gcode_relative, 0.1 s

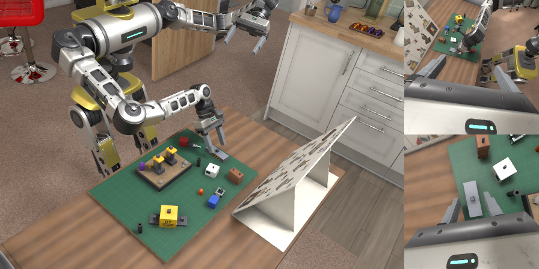R 483 41 854, 53 -6 -85, -11 -99 0, 54. L 384 271 1142, 3 -80 -59, -100 -4 0, 110. Base. Camera 920 -766 1666, -41 65 -64, 79 60 10

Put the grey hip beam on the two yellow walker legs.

T1 G91 G1 X0.0 Y0.0 Z-6.1
